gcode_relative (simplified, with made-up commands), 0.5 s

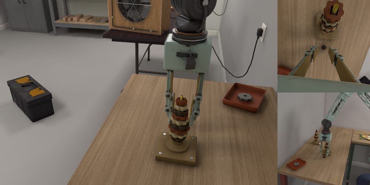R 668 432 876, 0 0 -100, -100 0 0, 48. Base. Camera 690 -229 1323, -20 85 -49, 97 23 0

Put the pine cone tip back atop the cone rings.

G91 G1 X-0.6 Y0.1 Z-26.8 A-0.2 B0.0 C0.0 S32.6
